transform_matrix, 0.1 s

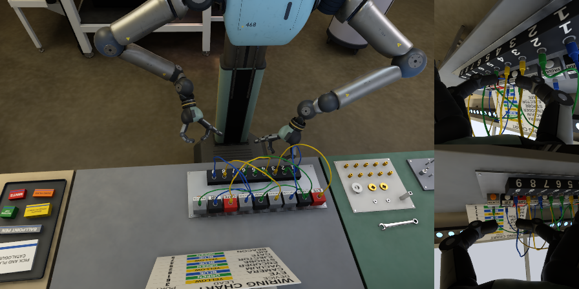R 338 -252 130, 79 20 -58, -24 97 1, 25, tips 0 -22 129, 23 103 129, 0 20 130, -23 100 132. L 413 74 105, 36 -41 -84, 71 70 -4, 24, tips 0 22 129, 23 -102 129, 0 -20 130, -23 -102 129. Base. Camera 975 -278 1049, -56 9 -83, 9 99 5
right matrix: -0.568 -0.237 0.788 0.338 -0.132 0.972 0.197 -0.252 -0.812 0.008 -0.583 0.130; gripper: 0.025; thumb: 0.000 -0.022 0.129; index: 0.023 0.103 0.129; middle: 0.000 0.020 0.130; ring: -0.023 0.100 0.132
left matrix: -0.607 0.711 0.356 0.413 0.585 0.702 -0.406 0.074 -0.539 -0.038 -0.842 0.105; gripper: 0.024; thumb: 0.000 0.022 0.129; index: 0.023 -0.102 0.129; middle: 0.000 -0.020 0.130; ring: -0.023 -0.102 0.129
base: 0.000 0.000 0.000

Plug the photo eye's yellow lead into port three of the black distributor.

right matrix: -0.568 -0.236 0.788 0.338 -0.132 0.972 0.196 -0.252 -0.812 0.008 -0.583 0.131; thumb: 0.000 -0.023 0.128; index: 0.023 0.103 0.128; ring: -0.023 0.103 0.128
left matrix: -0.610 0.705 0.361 0.378 0.579 0.708 -0.404 0.080 -0.541 -0.037 -0.840 0.110; gripper: 0.025; thumb: 0.000 0.022 0.128; middle: 0.000 -0.021 0.130
